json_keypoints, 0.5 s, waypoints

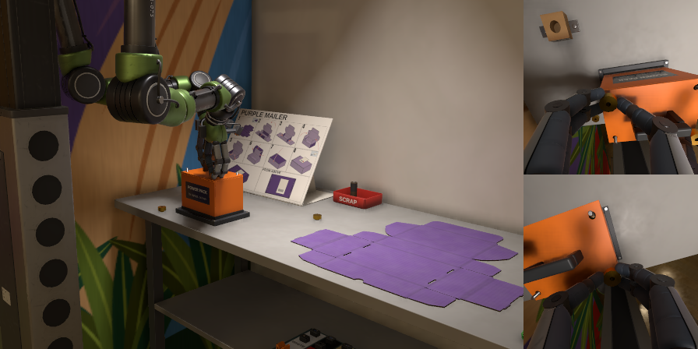R 383 -63 946, 0 -1 -100, -20 -98 1, 14, tips 0 -16 144, 12 14 146, -12 16 146. L 462 61 944, 1 1 -100, -23 -97 -1, 14, tips 0 15 144, 12 -17 146, -12 -16 145. Base. Camera -584 -1236 1285, 68 70 -22, 72 -70 1
{"right": {"points": [383.0, -61.2, 1065.8, 386.1, -45.9, 945.6, 379.3, -79.7, 946.0], "thumb": [0.0, -16.5, 144.4], "index": [11.5, 14.5, 146.0], "middle": [-11.5, 15.5, 146.2]}, "left": {"points": [461.4, 59.7, 1064.4, 458.4, 43.9, 944.2, 466.2, 77.3, 944.5], "thumb": [0.0, 15.1, 144.0], "index": [11.5, -16.7, 146.2], "middle": [-11.5, -15.9, 145.3]}, "base": [0.0, 0.0, 0.000]}

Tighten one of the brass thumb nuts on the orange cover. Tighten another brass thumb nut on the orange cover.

{"right": {"points": [382.3, -62.0, 1067.0, 386.0, -40.6, 947.0, 379.2, -83.1, 946.9], "thumb": [0.0, -21.4, 144.7], "index": [11.5, 19.4, 146.3], "middle": [-11.5, 20.5, 146.6]}, "left": {"points": [462.7, 59.7, 1065.8, 458.8, 38.8, 945.8, 467.3, 80.9, 945.9], "thumb": [0.0, 20.4, 144.1], "index": [11.5, -21.4, 146.5], "middle": [-11.5, -20.2, 145.7]}, "base": [0.4, 0.0, 0.000]}
